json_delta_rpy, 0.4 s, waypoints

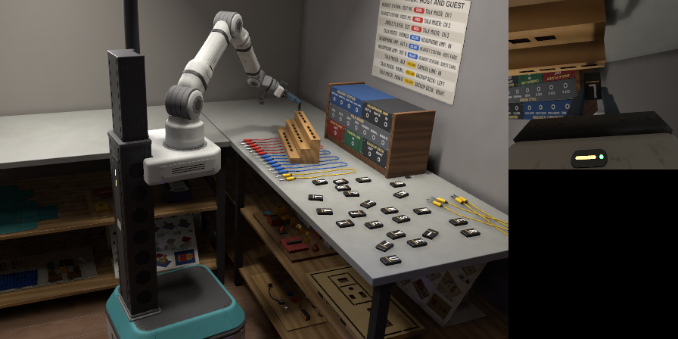R 723 252 168, 81 -35 -47, 40 92 1, 31. Base. Camera -636 -1766 796, 46 81 -38, 88 -48 3

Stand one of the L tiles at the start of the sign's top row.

{"arm": {"position": {"x": 2.8, "y": -5.4, "z": -17.0}, "rotation": {"roll": 0.0, "pitch": -0.1, "yaw": 0.0}, "grip": 0.20}}
